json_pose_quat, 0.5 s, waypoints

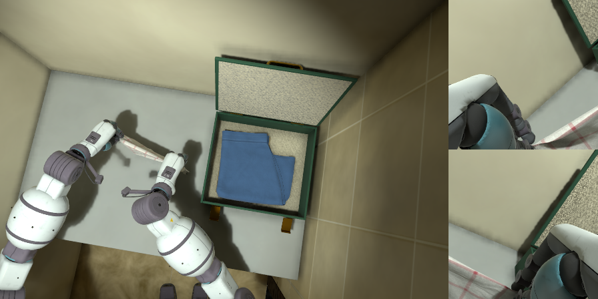R 757 -97 191, 18 -9 -98, 88 -44 20, 0, tips 21 46 154, 31 63 155, 6 58 153. L 864 123 191, 19 -10 -98, -88 43 -21, 0, tips 22 -46 154, 31 -63 155, 6 -56 152. Base. Camera 629 -265 1330, 15 0 -99, -2 -100 0
{"right": {"position": [0.757, -0.097, 0.191], "rotation": [0.087, 0.846, 0.523, 0.055], "gripper": 0.000, "thumb": [0.021, 0.046, 0.154], "index": [0.031, 0.063, 0.155], "middle": [0.006, 0.058, 0.153]}, "left": {"position": [0.864, 0.123, 0.191], "rotation": [0.054, -0.527, 0.843, -0.090], "gripper": 0.000, "thumb": [0.022, -0.046, 0.154], "index": [0.031, -0.063, 0.155], "middle": [0.006, -0.056, 0.152]}, "base": [0.000, 0.000, 0.000]}

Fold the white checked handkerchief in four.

{"right": {"position": [0.751, -0.095, 0.162], "rotation": [0.098, 0.844, 0.524, 0.059], "thumb": [0.025, 0.080, 0.139], "index": [0.028, 0.040, 0.144], "middle": [0.007, 0.050, 0.149]}, "left": {"position": [0.859, 0.125, 0.162], "rotation": [0.060, -0.530, 0.840, -0.102], "thumb": [0.026, -0.082, 0.139], "index": [0.028, -0.040, 0.144], "middle": [0.007, -0.051, 0.149]}}
